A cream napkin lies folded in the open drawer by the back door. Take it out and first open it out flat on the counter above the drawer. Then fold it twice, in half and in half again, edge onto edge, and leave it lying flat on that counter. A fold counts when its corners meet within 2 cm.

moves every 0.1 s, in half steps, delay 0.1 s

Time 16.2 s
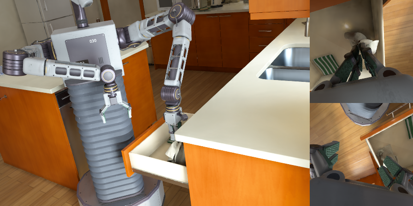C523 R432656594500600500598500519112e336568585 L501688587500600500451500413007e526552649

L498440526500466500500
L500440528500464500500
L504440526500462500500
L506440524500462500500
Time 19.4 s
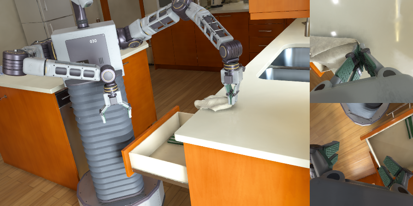C523 R432656594500600500598500519112e336568585 L572646576500600501583501444002e530549659

L524506482
hold
hold
hold
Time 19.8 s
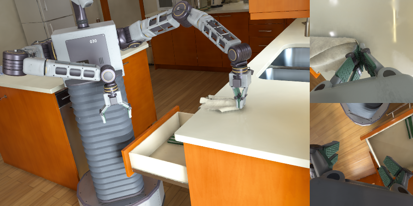C523 R432656594500600500598500519112e336568585 L577648573500600500583500444002e530553655

hold
hold
hold
hold
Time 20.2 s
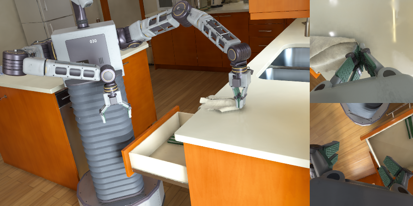C523 R432656594500600500598500519112e336568585 L577648573500600500583500444002e530553655

hold
hold
hold
hold
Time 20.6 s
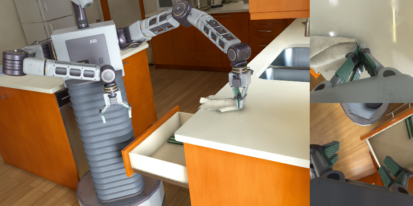C523 R432656594500600500598500519112e336568585 L577648573500600500583500444002e530553655

hold
R522498504502502486495
R546498505502502472489
R556500505501504466500
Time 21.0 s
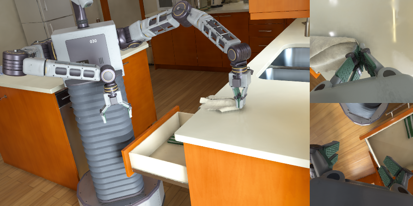C523 R435656594507600501598493518106e335570584 L577648573500600500583500444002e530553655

R560500505503504464495
R560500503503504464500
R562498503503504464494
R562498505503504462500
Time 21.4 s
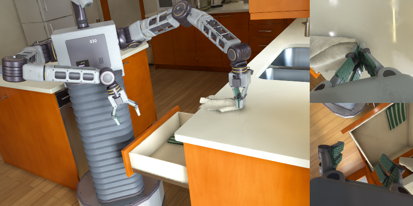C523 R449657595532595502594468516094e333577584 L577648573500600500583500444002e530553655

R560498507503504462494e496538500
R560500507503504462500e504540502
R562498505501504462495e504540502
R562498505501504462500e508548504
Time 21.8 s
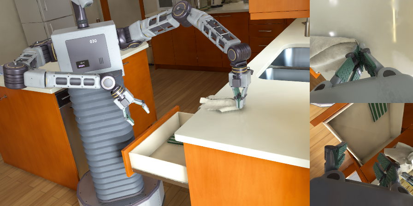C523 R462657596555583504582445512082e333584584 L577648573500600500583500444002e530552655

R560502505503504464494
R560496505503504464500
R560498505503504462495
R560498505503504462500
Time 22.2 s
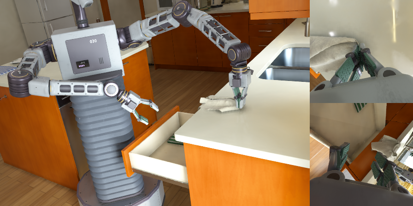C523 R476657597575566504565425508071e335597586 L577648573500600500583500444002e530553655

R560498505503504462495
R560496507503504462500
R560496505503504462494
R560496505501504462500
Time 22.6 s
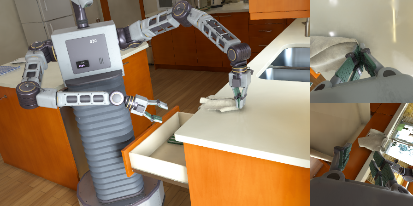C523 R489657597590543504543410505060e339615592 L577648573500600500583500444002e530553655

R560498505501504462495
R558498505503504464500
R556498505503506464495
R554498505503506466500
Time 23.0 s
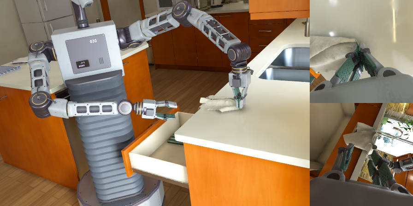C523 R503657598598518502518402502049e348631603 L577648573500600500583500444002e530553655

R546498505504504470500
R526496504502502480500
R508498502500502492500
hold
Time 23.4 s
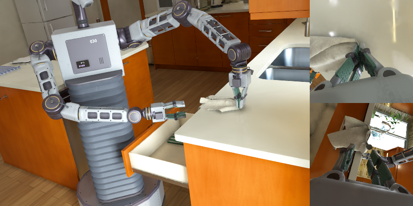C523 R511658599600500500500400500046e355636609 L577648573500600500583500444002e530553655

hold
hold
hold
R496496504
R494494504
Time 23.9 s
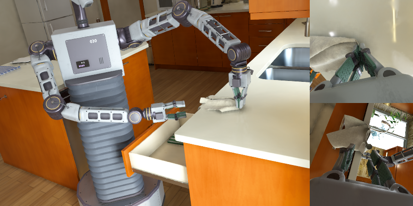C523 R511658599600500500500400500046e355636609 L577648573500600500583500444002e530553655

hold
hold
hold
R520494500500500500503
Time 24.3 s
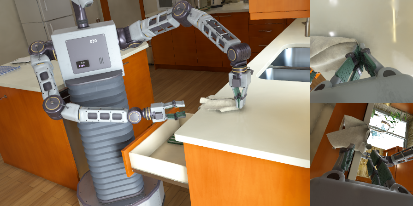C523 R511657599600500500500400500046e354636609 L577648573500600500583500444002e530553655

R540494495500500500504
R550494493
R546494493
R538494497
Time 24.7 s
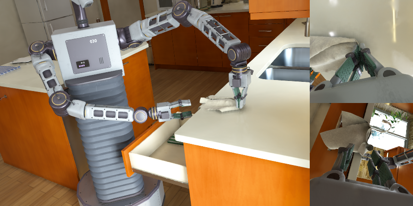C523 R521657597600500500500400500050e366631610 L577648573500600500583500444002e530553655

R530494500
R528494500
R526494502
R516496502
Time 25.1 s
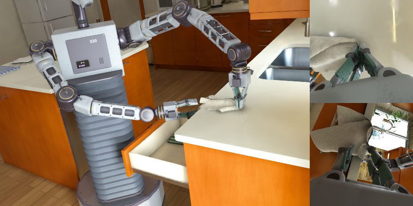C523 R528657597600500500500400500050e374627612 L577648573500600500583500444002e530553655

hold
hold
hold
hold
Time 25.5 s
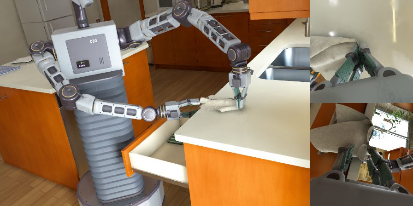C523 R529657597600500500500400500050e375627613 L577648573500600500583500444002e530553655

hold
hold
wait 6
R496492502500500500494
R496488502500500500460
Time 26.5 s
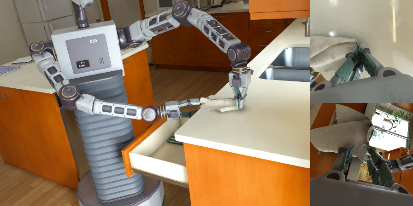C523 R529657597600500500500400500050e375627613 L577648573500600500583500444002e530553655

R496488502500500500460
R496492502500500500460
R496496502500500500476
hold
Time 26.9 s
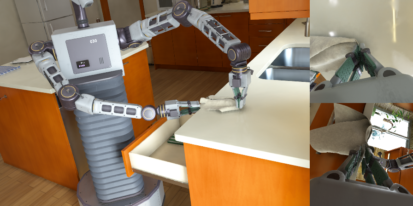C523 R528655597600500500500400500005e375627612 L577648573500600500583500444002e530553655

R498496502
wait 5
R496496502
hold
hold
hold
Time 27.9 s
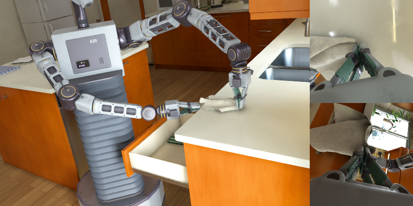C523 R529655597600500500500400500002e375626612 L577648573500600500583500444002e530553655

L496496502500500500514
hold
hold
hold
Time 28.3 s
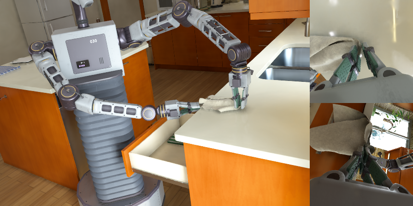C523 R529655597600500500500400500002e375626612 L577648573499600500583501444016e530553655

L500478506500500498505
L506450510
R490482502500500502500 L506432526496500502505
R480460500500502506500 L503434548492500506500e531494574
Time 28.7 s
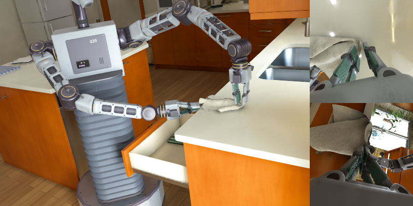C523 R528654596600501500501400500002e374626611 L578640575499600499583500444026e531549660

R474444498500502510500 L499444562490500506500e544512597
R472442500500500512500 L497464562490500506500
R474442498500500512500 L493480558490500508500
R474448496500500510500 L491490556490500508505e527542582
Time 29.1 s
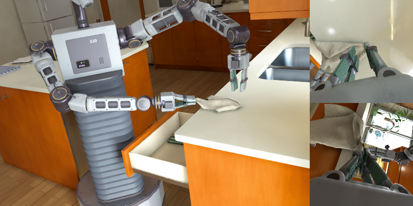C523 R523643596600510499510400500002e365625605 L578632587494599491583500444026e539551682

R478452496500500508500 L491490550490500506500e527558578
R482462500500500508500 L493492542492500506500e519560560
R486464502500502506500 L493490536494500504500e513556546
R484468498500502506500e494490490 L495494538496500504500e509562542
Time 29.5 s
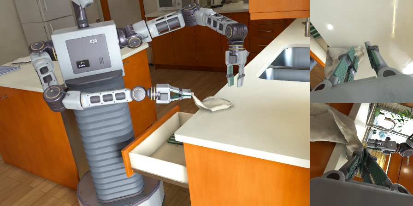C523 R519635595599516498516401499002e361622601 L576632596490598485583500444031e543565698

R484464500500500506500e494482488 L493492536494500504500
R482466500500500506500e494476484 L491494538494500504503
R482464498500500508500e494472482 L491492538494500506500e496588530
R482464498500500508500e494470482 L491494542494500506500e492576526
